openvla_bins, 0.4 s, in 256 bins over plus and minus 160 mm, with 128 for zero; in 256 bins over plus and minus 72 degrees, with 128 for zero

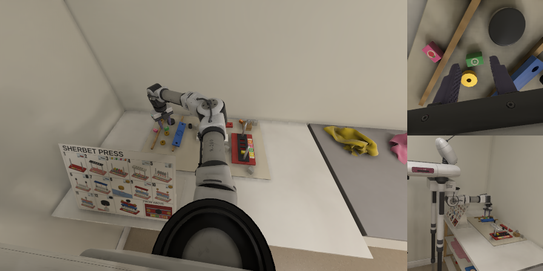R -228 -65 851, 0 64 76, 78 -48 40, 43. Base. Head 7 50. Camera 1463, 0 -64 -77

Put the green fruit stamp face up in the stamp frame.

128 138 138 129 129 129 100 128 128 128 128 128
